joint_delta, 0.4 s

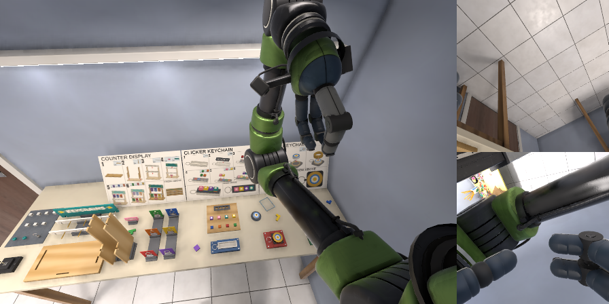R joints -6 67 116 -12 105 17, 280 -186 1567, -55 -14 -82, 81 -30 -50, 26, tips 0 -22 129, 12 21 130, -12 21 130. L joints 76 -20 125 -42 -69 -110, 93 580 976, 1 34 -94, -74 63 22, 126, tips 0 75 145, 12 -74 147, -12 -74 147. Torso joints 741. Base. Camera 115 -14 1751, 71 -13 -69, -18 -98 0

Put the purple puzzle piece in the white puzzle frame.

R396306442555379585501t500500500i500500500m500500500 L501500501501500499500
